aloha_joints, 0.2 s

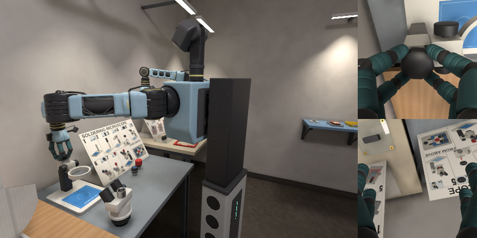R joints 110 27 -99 68 106 -97 -49, 564 -159 376, 0 0 -100, 0 100 0, 112, tips 19 -66 131, 19 66 131, -19 66 131, -19 -66 131. L joints 89 56 -99 74 -88 79 -152, 548 382 192, 2 0 -100, -99 -17 -2, 19, tips 19 17 129, 19 -18 130, -19 -16 129, -19 16 129. Torso joints 725. Base. Camera -373 651 559, 61 -76 -22, -78 -63 1
[1.551, 0.973, -1.728, 1.290, -1.540, 1.381, -2.657, 0.17, 0.019, 0.017, 0.129, 0.019, -0.018, 0.130, -0.019, -0.016, 0.129, -0.019, 0.016, 0.129, 1.913, 0.468, -1.727, 1.183, 1.850, -1.687, -0.864, 1.00, 0.019, -0.066, 0.131, 0.019, 0.066, 0.131, -0.019, 0.066, 0.131, -0.019, -0.066, 0.131, 0.725, 0.000, 0.000, 0.000]

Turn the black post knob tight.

[1.548, 0.977, -1.720, 1.294, -1.543, 1.388, -2.850, 0.04, 0.018, -0.003, 0.120, 0.019, 0.016, 0.109, -0.019, 0.014, 0.112, -0.019, -0.013, 0.112, 1.914, 0.470, -1.726, 1.187, 1.850, -1.687, -0.862, 1.00, 0.019, -0.066, 0.131, 0.019, 0.066, 0.131, -0.019, 0.066, 0.131, -0.019, -0.066, 0.131, 0.725, 0.000, 0.000, 0.000]
